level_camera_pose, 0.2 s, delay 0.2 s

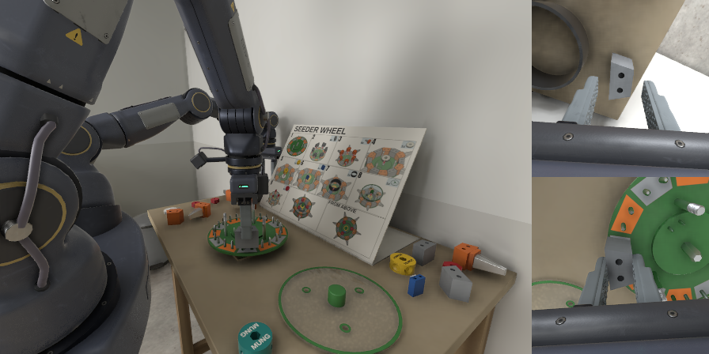R -42 223 464, 0 100 0, -5 0 100, 24. L 5 240 1002, 0 100 0, -79 0 62, 45. Base. Camera 300, 0 24 97, 100 2 0
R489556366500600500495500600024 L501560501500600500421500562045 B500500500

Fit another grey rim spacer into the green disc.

R489559366500600500495500600000 L501566501
